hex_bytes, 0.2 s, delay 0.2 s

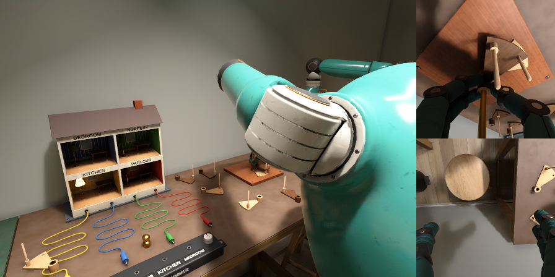R 463 225 1041, 0 100 0, -84 0 -55, 126, tips 0 -75 146, 12 74 147, -12 74 147. L 178 352 851, -35 93 6, -18 0 -98, 7, tips 0 12 145, 12 -11 146, -12 -13 147. Base. Camera 1183, -1 29 96, 100 2 0

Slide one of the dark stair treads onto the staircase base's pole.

8008008008008008000008008008008008008008008008007F08027F1800800800FFF80086A8398007C48218007BA829800800800
